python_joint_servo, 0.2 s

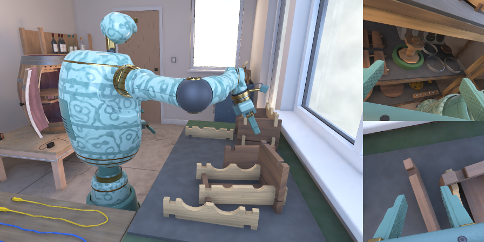R joints 72 90 -62 119 97 -101 -78, 423 -505 209, 34 -30 -89, -66 -75 0, 50. L joints -10 57 -23 107 140 -52 104, 315 202 -10, 21 -91 -36, -93 -30 20, 110. Torso joints 356. Base. Camera -269 -1002 487, 55 78 -30, 82 -57 1
right.servo_j([1.257, 1.579, -1.089, 2.075, 1.698, -1.759, -1.362])
right.gripper.move(0.050)
left.servo_j([-0.173, 0.995, -0.394, 1.866, 2.448, -0.902, 1.821])
left.gripper.move(0.110)
torso.move(0.356)
base.move(0.000, 0.000, 0.000)

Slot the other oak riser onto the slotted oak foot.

right.servo_j([1.226, 1.594, -1.114, 2.087, 1.639, -1.620, -1.511])
base.move(0.000, 0.000, 0.001)
